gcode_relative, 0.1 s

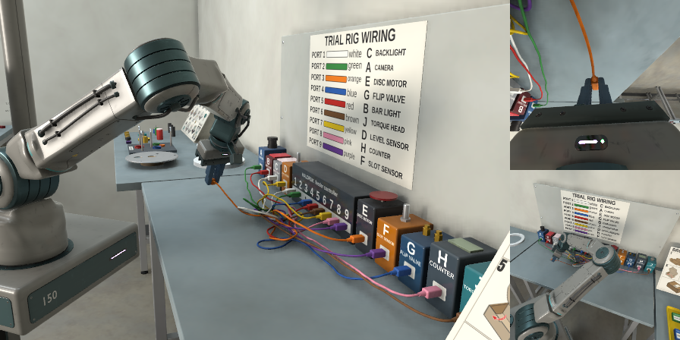R 276 405 934, -39 31 -87, -62 -78 0, 12. Base. Camera 768 -618 1237, -33 91 -24, 94 34 0

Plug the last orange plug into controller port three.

G91 G1 X11.0 Y3.0 Z0.0 A0.0 B-0.1 C-6.2 S0.0
